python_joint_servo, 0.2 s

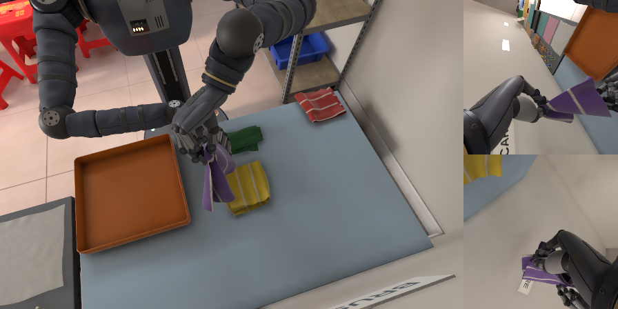R joints 68 16 -92 99 -35 -61 6, 627 70 241, 96 -21 17, 21 98 2, 0, tips 14 38 126, 25 49 125, 7 51 127, -10 42 56, -22 41 51. L joints 98 27 -70 75 94 -66 -52, 662 47 391, 57 -1 -82, 1 100 0, 0, tips 14 -34 125, 25 -47 125, 8 -49 126, -10 -43 56, -22 -42 51. Torso joints 658. Base. Camera 900 44 847, -44 11 -89, 30 95 -3
right.servo_j([1.178, 0.280, -1.613, 1.734, -0.618, -1.060, 0.098])
right.gripper.move(0.000)
right.move_thumb(0.014, 0.038, 0.126)
right.move_index(0.025, 0.049, 0.125)
right.move_middle(0.007, 0.051, 0.127)
right.move_ring(-0.010, 0.042, 0.056)
right.move_little(-0.022, 0.041, 0.051)
left.servo_j([1.713, 0.465, -1.216, 1.318, 1.637, -1.153, -0.911])
left.gripper.move(0.000)
left.move_thumb(0.014, -0.034, 0.125)
left.move_index(0.025, -0.047, 0.125)
left.move_middle(0.008, -0.049, 0.126)
left.move_ring(-0.010, -0.043, 0.056)
left.move_little(-0.022, -0.042, 0.051)
torso.move(0.658)
base.move(0.000, 0.000, 0.000)

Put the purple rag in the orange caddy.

right.servo_j([1.166, 0.287, -1.581, 1.750, -0.638, -1.045, 0.152])
right.move_thumb(0.016, 0.059, 0.118)
right.move_index(0.021, 0.040, 0.122)
right.move_middle(0.006, 0.041, 0.121)
right.move_little(-0.022, 0.042, 0.051)
left.servo_j([1.711, 0.461, -1.206, 1.319, 1.638, -1.138, -0.902])
left.move_thumb(0.016, -0.054, 0.119)
left.move_index(0.021, -0.040, 0.121)
left.move_middle(0.006, -0.040, 0.121)
left.move_ring(-0.011, -0.042, 0.056)
left.move_little(-0.021, -0.042, 0.051)
